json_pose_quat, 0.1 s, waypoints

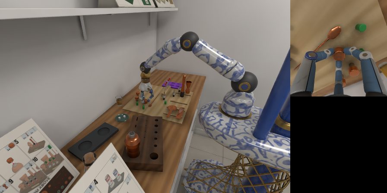R 619 53 32, 1 0 -100, 87 50 1, 29, tips 0 -21 146, 20 11 146, -19 12 146. Base. Camera 58 852 616, 50 -71 -49, -82 -57 -1
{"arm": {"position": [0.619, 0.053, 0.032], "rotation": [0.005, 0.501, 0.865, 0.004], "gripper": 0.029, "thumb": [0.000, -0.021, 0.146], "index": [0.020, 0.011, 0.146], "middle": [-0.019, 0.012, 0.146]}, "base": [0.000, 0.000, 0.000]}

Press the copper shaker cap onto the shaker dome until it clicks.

{"arm": {"position": [0.614, 0.061, 0.065], "rotation": [0.004, 0.499, 0.867, 0.006], "gripper": 0.014, "thumb": [0.000, -0.012, 0.143], "index": [0.011, 0.006, 0.142], "middle": [-0.008, 0.005, 0.141]}}
